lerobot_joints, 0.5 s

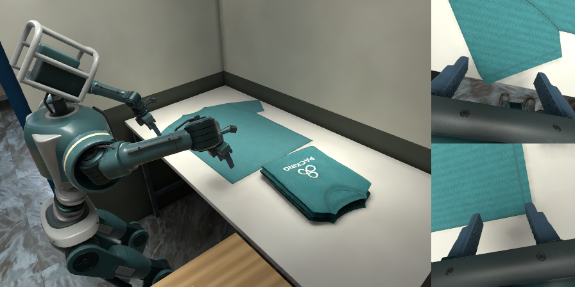R joints 107 35 -125 101 -100 55 -110, 530 -170 884, 34 1 -94, 0 -100 -1, 60. L joints 100 70 -115 125 67 -65 60, 426 291 880, 33 0 -94, -1 -100 0, 92. Torso joints 365. Base. Camera -66 -1036 1640, 46 71 -53, 81 -58 -9
{"right_j1.pos": 107.5, "right_j2.pos": 35.2, "right_j3.pos": -124.5, "right_j4.pos": 101.1, "right_j5.pos": -99.8, "right_j6.pos": 55.0, "right_j7.pos": -110.1, "right_grip.pos": 54, "left_j1.pos": 100.2, "left_j2.pos": 70.3, "left_j3.pos": -114.8, "left_j4.pos": 124.6, "left_j5.pos": 66.6, "left_j6.pos": -64.9, "left_j7.pos": 59.6, "left_grip.pos": 84, "t1.pos": 364.9, "forward.pos": 0.0, "left.pos": 0.0, "turn_left.pos": 0.0}

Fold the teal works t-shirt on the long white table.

{"right_j1.pos": 102.7, "right_j2.pos": 34.3, "right_j3.pos": -125.9, "right_j4.pos": 99.7, "right_j5.pos": -105.1, "right_j6.pos": 51.4, "right_j7.pos": -107.3, "right_grip.pos": 54, "left_j1.pos": 94.4, "left_j2.pos": 68.6, "left_j3.pos": -116.5, "left_j4.pos": 122.5, "left_j5.pos": 60.4, "left_j6.pos": -60.2, "left_j7.pos": 62.3, "left_grip.pos": 55, "t1.pos": 364.9, "forward.pos": 0.0, "left.pos": -0.1, "turn_left.pos": 0.0}
